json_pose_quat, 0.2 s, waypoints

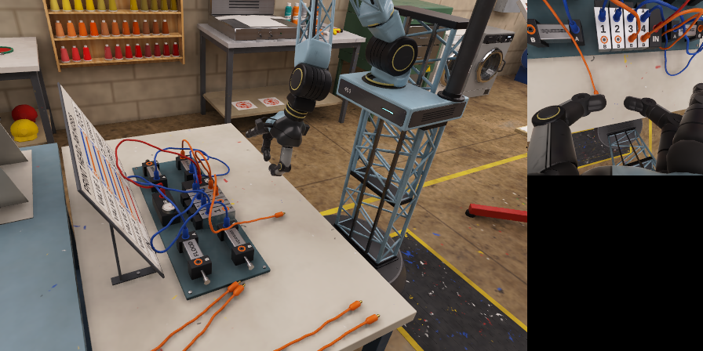R 639 149 187, 20 -23 -95, -17 -97 19, 27, tips 0 -26 158, 30 124 157, 0 24 160, -30 124 157. Base. Camera 1157 931 746, -46 -71 -54, -87 49 8
{"arm": {"position": [0.639, 0.149, 0.187], "rotation": [0.107, 0.985, -0.073, 0.111], "gripper": 0.027, "thumb": [0.000, -0.026, 0.158], "index": [0.030, 0.124, 0.157], "middle": [0.000, 0.024, 0.160], "ring": [-0.030, 0.124, 0.157]}, "base": [0.000, 0.000, 0.000]}

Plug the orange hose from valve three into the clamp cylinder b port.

{"arm": {"position": [0.623, 0.170, 0.163], "rotation": [0.061, 0.998, -0.002, 0.018], "gripper": 0.026, "index": [0.030, 0.125, 0.157], "ring": [-0.030, 0.125, 0.157]}}
